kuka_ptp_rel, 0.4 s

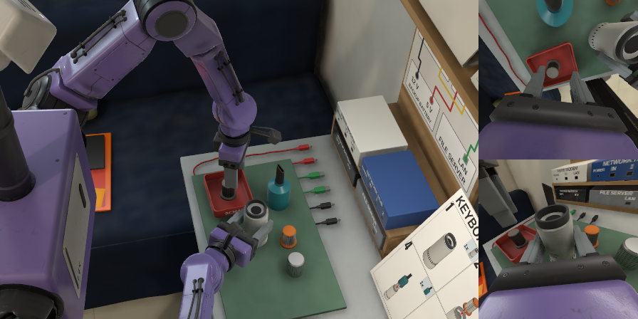R joints 43 4 85 79 -59 34 93, 450 236 74, 59 78 -19, 80 -60 0, 55. L joints 138 6 -15 119 25 -22 134, 407 346 112, 1 0 -100, -32 -95 0, 50. Torso joints 819. Camera 356 -673 1314, 4 66 -75, 100 -5 1

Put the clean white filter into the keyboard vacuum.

R: PTP_REL {A1 -0.03, A2 -0.05, A3 -0.01, A4 -0.07, A5 -0.05, A6 0.00, A7 0.02}
R: GRIP(45.0)
L: PTP_REL {A1 1.67, A2 -8.63, A3 6.02, A4 -8.58, A5 1.96, A6 -12.51, A7 11.22}
L: GRIP(55.0)
